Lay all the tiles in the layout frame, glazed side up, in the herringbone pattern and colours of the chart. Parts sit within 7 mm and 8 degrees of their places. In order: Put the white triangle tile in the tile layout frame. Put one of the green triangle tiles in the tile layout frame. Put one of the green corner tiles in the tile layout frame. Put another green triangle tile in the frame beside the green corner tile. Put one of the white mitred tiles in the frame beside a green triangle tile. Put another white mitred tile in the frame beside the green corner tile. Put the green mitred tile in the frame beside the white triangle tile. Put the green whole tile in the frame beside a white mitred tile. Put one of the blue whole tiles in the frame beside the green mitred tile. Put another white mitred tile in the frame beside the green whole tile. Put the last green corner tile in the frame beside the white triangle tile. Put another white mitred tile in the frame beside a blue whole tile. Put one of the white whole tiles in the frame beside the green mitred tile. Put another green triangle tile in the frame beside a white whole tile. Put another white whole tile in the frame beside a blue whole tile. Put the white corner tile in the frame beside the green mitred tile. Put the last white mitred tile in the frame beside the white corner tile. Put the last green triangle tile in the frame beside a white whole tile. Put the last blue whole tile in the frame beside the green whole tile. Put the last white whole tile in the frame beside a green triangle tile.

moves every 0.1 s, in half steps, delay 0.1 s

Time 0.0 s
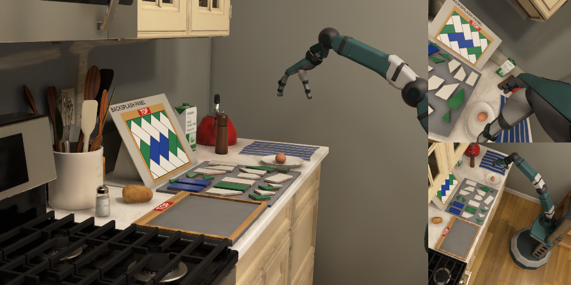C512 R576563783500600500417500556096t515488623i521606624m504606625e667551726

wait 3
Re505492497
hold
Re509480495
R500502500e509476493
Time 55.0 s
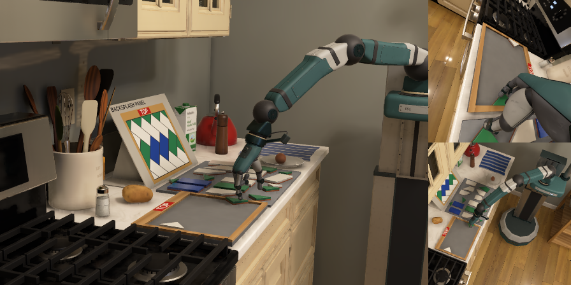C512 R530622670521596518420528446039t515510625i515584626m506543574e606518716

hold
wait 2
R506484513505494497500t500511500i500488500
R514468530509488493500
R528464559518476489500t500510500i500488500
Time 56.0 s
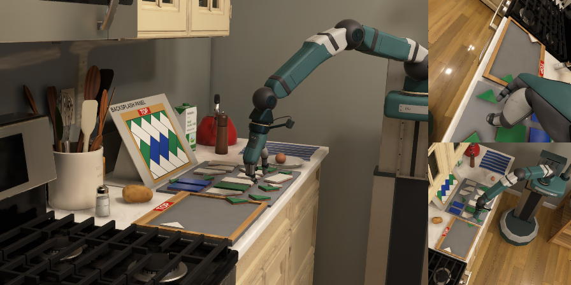C512 R540615691525587542444549433020t515522624i515568625m506543574e606507721

R556502622518452462500t500506499i500493499m500500498
R558502624512454461500t500501500i500498500m500499500
R556504622508456461500t500504500i500497500m500499499
R556504622502458458500t500499501i500504501m500500502
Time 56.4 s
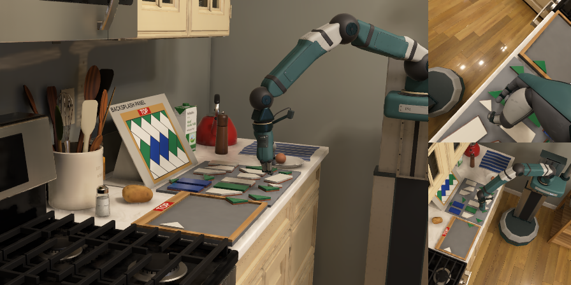C512 R552615717528574561483566427014t516525624i516565625m506543573e604502730

R556504624497460455500
R544508626491462454500
R533512626485466455500
R541514617480472459500
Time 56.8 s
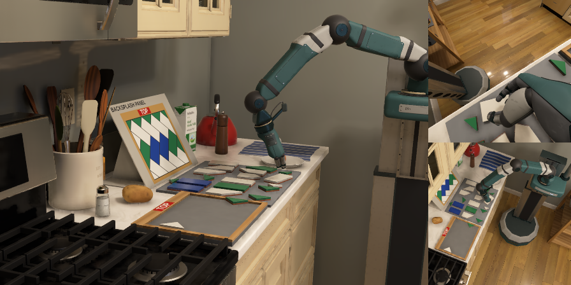C512 R562616744531568566525561425016t515525625i516568626m506543574e600503741

R555516601479480464500
R555514577482486473500
R543512553485490480500
R522508526
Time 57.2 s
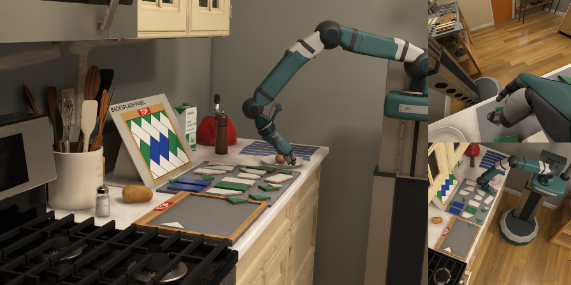C512 R572619764538570560547541422016t515525625i516568626m506543575e597508755

hold
R503500496500500498500
hold
hold
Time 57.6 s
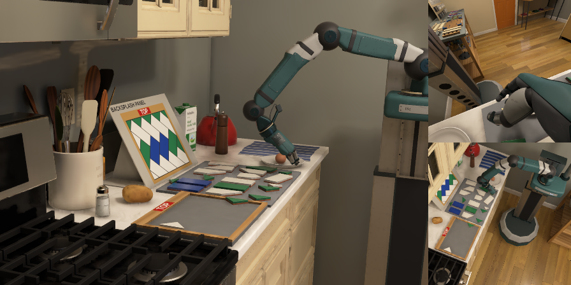C512 R574619766540570559550538422016t515525625i516568626m506543575e597509757

B500500501
B500500511
R500500500 B500500527
R500500498 B500500539
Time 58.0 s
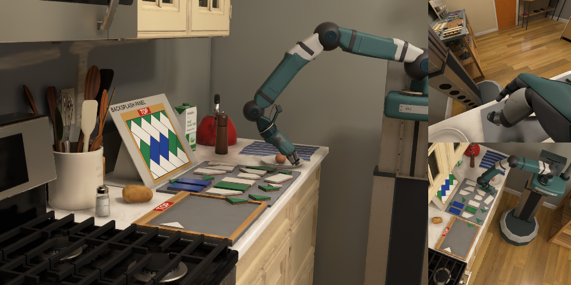C512 R574619764539570560552538423016t515525625i516568626m506543575e597509756

B500500539
B500500526
B504500510
R500500502 B516500500
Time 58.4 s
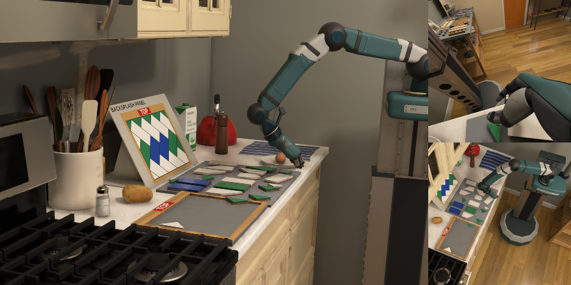C512 R576619753533570564559538428016t515525625i516568626m506543575e599509747

B532500498
B545500500
B550500500
B548500500
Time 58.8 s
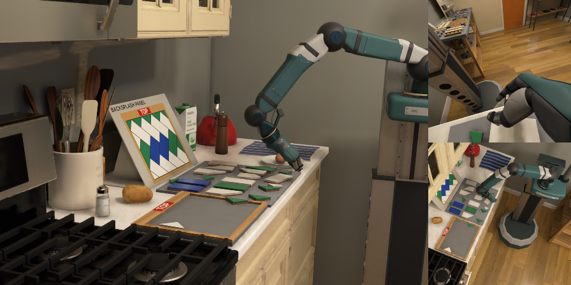C512 R572619740533570563558538428016t515525625i516568626m506543575e596509737

B537500500
B521500500
B506500494
B500500479
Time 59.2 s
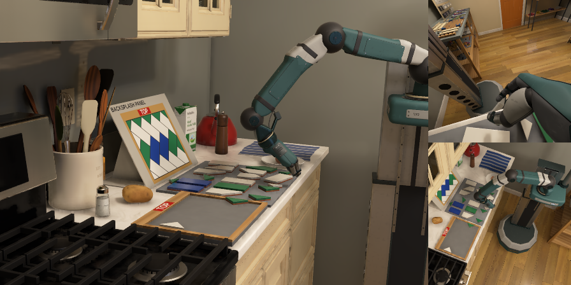C512 R569620726533570564558538428016t515525625i516568626m506543575e592509721

R501498506 B499500462
R498500502 B500500455
B500500462
B500500479
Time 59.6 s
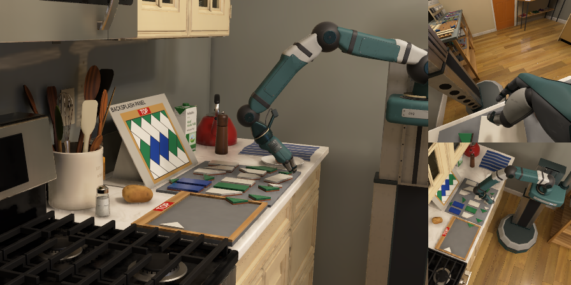C512 R567619739539570560550538422016t515525625i516568626m506543575e591509729

hold
hold
R501500496
hold
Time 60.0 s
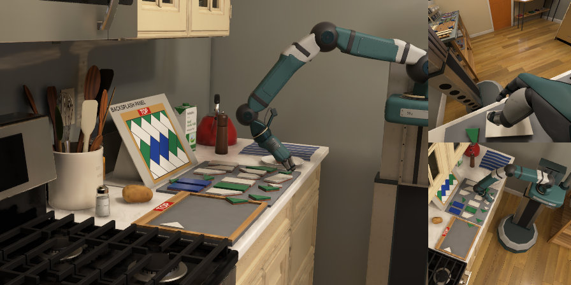C512 R567619742541570559549538421016t515525625i516568626m506543575e590509733

hold
R493502519493498495500
R485506542486494486500
R474516575473490478500
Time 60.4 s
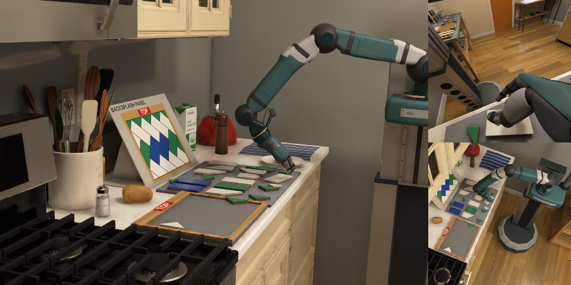C512 R567620744542571557551534421016t515525625i516568626m506544575e590510733

R468524594462488472500
R473522585463490476500
R483514558472492484500
R492506525485496492500
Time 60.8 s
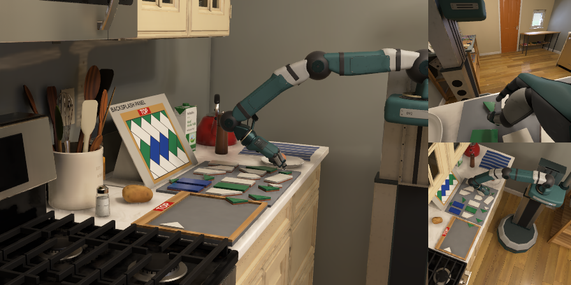C512 R562624762551575543560505420016t515525625i516568626m506544575e589533746

R497502504
R499500496
hold
hold
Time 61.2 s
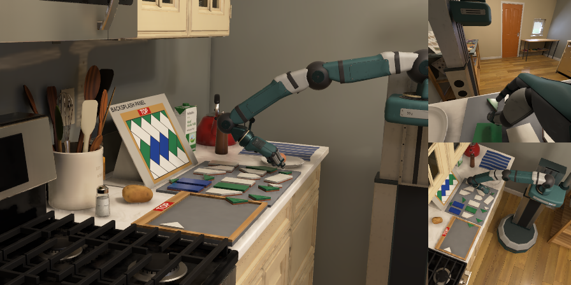C512 R561624763552575540561500421016t515525625i516568626m506544575e590542748

hold
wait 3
R500496500
R500494500
R500494500
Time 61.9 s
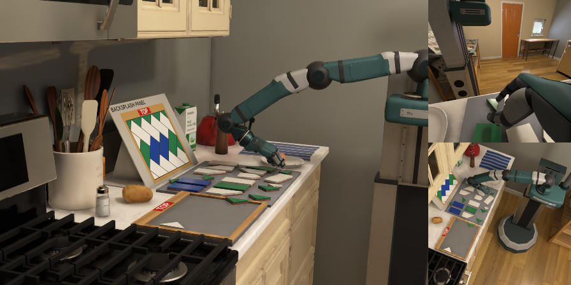C512 R561624763552575540561500421016t515525625i516568626m506544575e590542748

R502494500
hold
R500498500
hold
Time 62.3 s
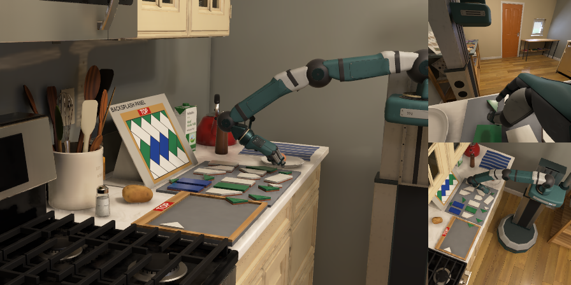C512 R561623763552575540561500421016t515525625i516568626m506544575e590540748

hold
B501500500
B510500500
B525500501
B539500502
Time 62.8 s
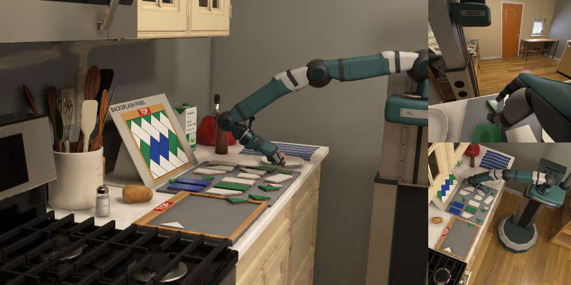C512 R561623763552576540561500421016t515525625i516568626m506544575e589540747

B547500502
B546500502
B536500502
B519500501
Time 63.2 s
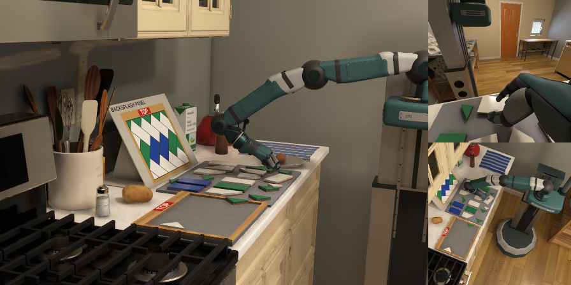C512 R554623745552575541561500421016t515525625i516568626m506544575e583540730

R501500504498500500500
hold
hold
R500500498
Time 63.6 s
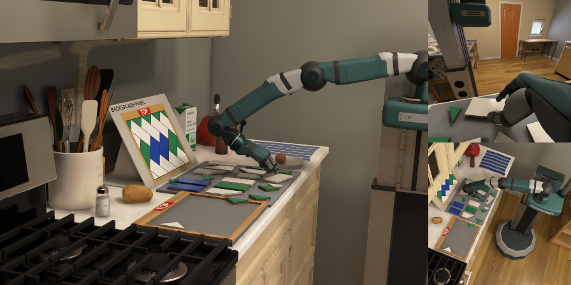C512 R552623740552576540562500421016t515525625i516568626m506544575e581541725

hold
hold
R506500517500504500500
R509502534502510498500
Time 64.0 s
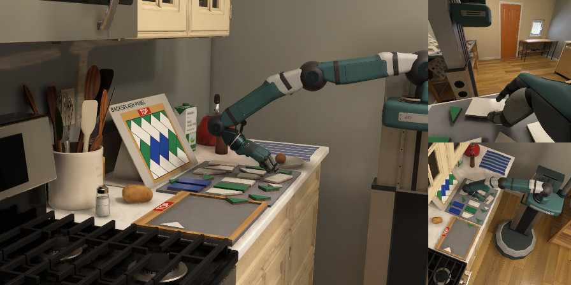C512 R552623740552575540562500421016t515525625i516568626m506544575e581541725

R519506562503518496500
R526508579503524494500
R526506571503520494500
R519504547503514496500
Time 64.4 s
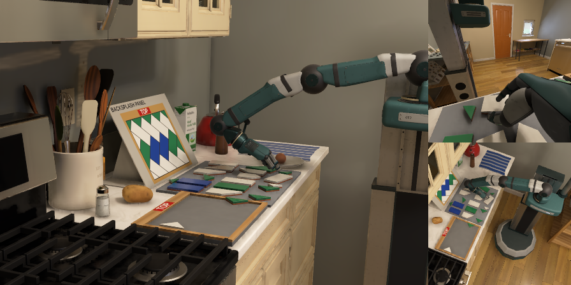C512 R556624752558574535552500414016t515525625i516568626m506544575e584545734

R509502522502508498500
hold
hold
hold
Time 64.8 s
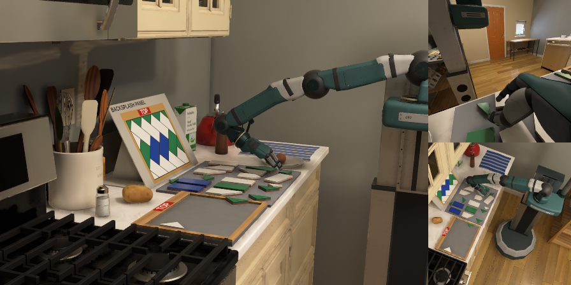C512 R559624758562572531545500411016t515525625i516568626m506544575e586549739

hold
hold
hold
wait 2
R512506502497498504500
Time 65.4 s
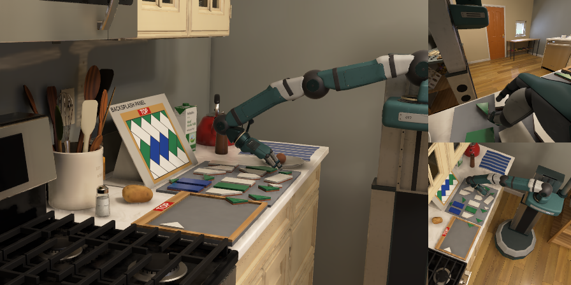C512 R559624758562572532546500411016t515525625i516568626m506544575e586548738

R526510504497498510500
R537512510494498511500
R538514514494500511500
R532516513495500509500
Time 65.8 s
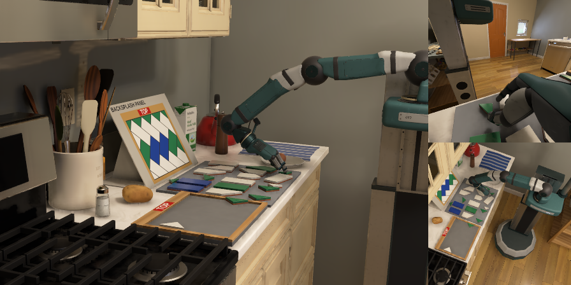C512 R564627759557577530547500412016t515525625i516568626m506544575e585537740

R523514512497500508500
R513512508
R504506503500500502500
R500504500
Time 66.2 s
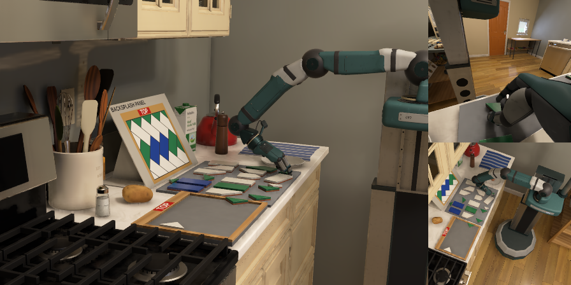C512 R568630761553580528546500411016t516525625i516568626m506544575e586532743

Rt499500500
Ri499501500
hold
Rt498506500i499494500
Rt499506500
Rt499506500i500493500
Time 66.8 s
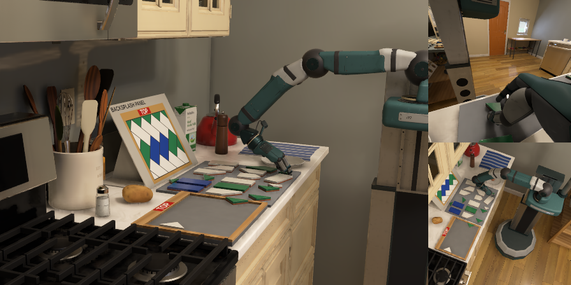C512 R568630761553580528547500412014t516527625i515567626m506543575e586532743

Rt500506499i501491499
Rt500506499i501491499
Rt500504499i501494498
Rt500507498i501491497m500500498
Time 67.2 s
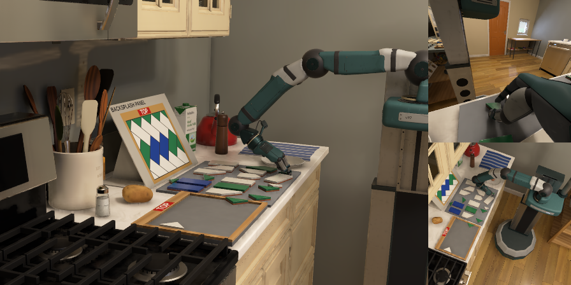C512 R568630761553580528547500412008t516530625i516563627m506544575e586532743

Rt500511497i501488496m500500497
R500500500t500512496m500500497
R500492500m500500497
R500482500m500500497
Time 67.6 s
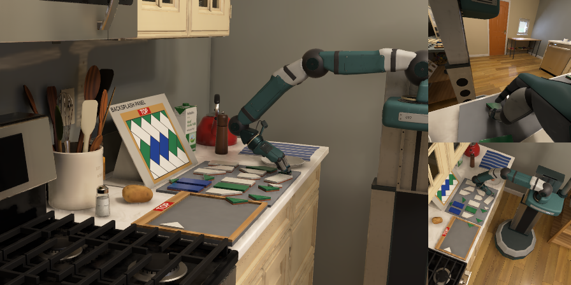C512 R568630761553580528547500412007t516531624i515562626m506544572e586531743

R500472500t500508498i501492498m500500497
R502468500t500505499i501494498m500500497
R500478500m500500497
hold
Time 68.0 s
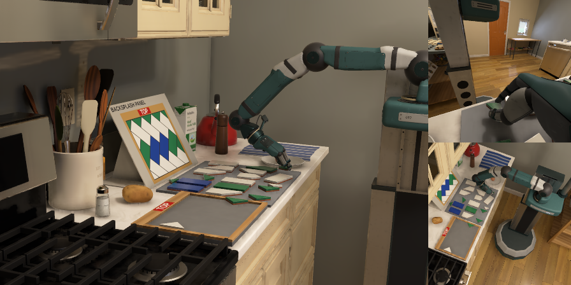C512 R568624761553580528547500411008t515531624i515562626m507544568e586526743

hold
hold
R491482495508504501500
R478466487519510505500
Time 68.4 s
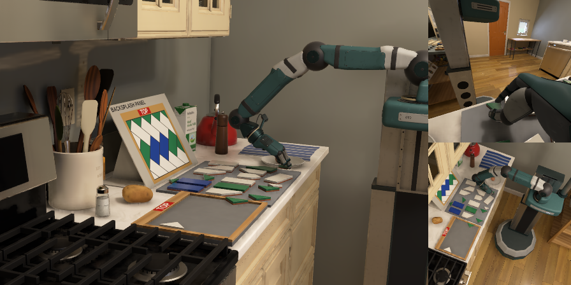C512 R568623761553580528546501411008t515530624i515562625m507544567e586525743

R461468476535518509500
R450482468544526515500
R447494464548532519500
R447500460549538524500t501507499i501494499
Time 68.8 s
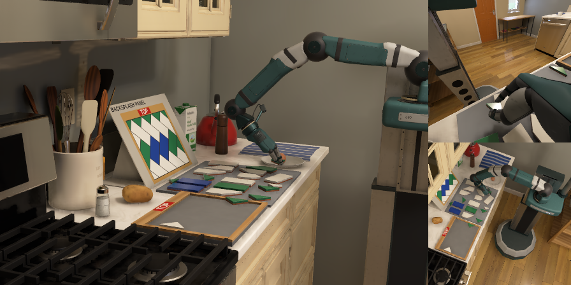C512 R559618756552574542532528409008t515530624i515562625m507544567e585517738

R454500459545544525500t501508498i501493498
R460500458541546526500t501509498i501492498m500500499
R457500463536548530500t501509497i501490497m500501498
R451498466532552531500t501510497i501489497m500501497
